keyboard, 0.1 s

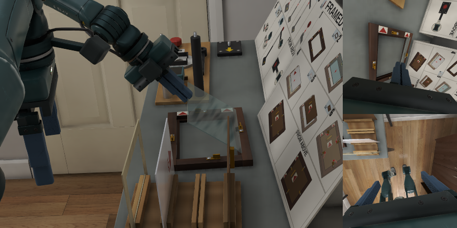R -190 362 612, 0 100 0, 11 0 -99, 110. L -18 515 1050, 64 76 -5, 76 -64 -4, 1. Base. Camera 1415, -4 47 88, 100 9 0

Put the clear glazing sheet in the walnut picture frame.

L> z24
